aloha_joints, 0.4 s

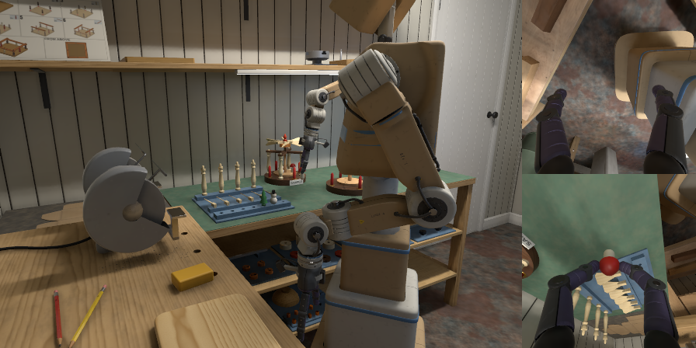R joints 104 67 -123 119 -58 -10 26, 346 -382 918, 19 9 -98, -37 93 1, 26, tips 0 -21 146, 0 21 146. L joints -34 -8 1 114 30 -78 55, 130 290 705, 0 0 -100, 0 -100 0, 126, tips 0 75 146, 0 -74 147. Torso joints 560. Base. Camera -61 1033 1263, 38 -89 -24, -92 -39 -1
[-0.588, -0.143, 0.022, 1.987, 0.518, -1.356, 0.964, 1.00, 0.000, 0.075, 0.146, 0.000, -0.074, 0.147, 1.815, 1.178, -2.147, 2.072, -1.014, -0.180, 0.449, 0.21, 0.000, -0.021, 0.146, 0.000, 0.021, 0.146, 0.560, 0.000, 0.000, 0.000]

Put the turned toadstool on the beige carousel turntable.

[-0.586, -0.143, 0.023, 1.986, 0.517, -1.356, 0.964, 1.00, 0.000, 0.075, 0.146, 0.000, -0.074, 0.147, 1.869, 1.564, -2.135, 2.127, -1.123, -0.181, 0.199, 0.09, 0.000, -0.011, 0.143, 0.000, 0.008, 0.142, 0.560, 0.000, 0.000, 0.000]
